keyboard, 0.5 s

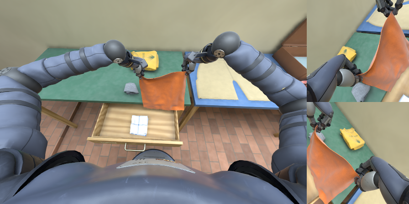R 170 372 408, 0 100 0, -37 0 93, 0, tips 14 44 122, 21 55 125, 4 55 124, -12 51 122, -28 53 109. L -68 402 417, 0 100 0, -47 0 -88, 0, tips 14 -40 126, 22 -50 126, 4 -51 126, -13 -47 122, -27 -49 109. Base. Head 3 58. Camera 1402, 0 85 53, 100 0 0

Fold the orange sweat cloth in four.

R> d1 f6 w12 L> f4 w10 k1
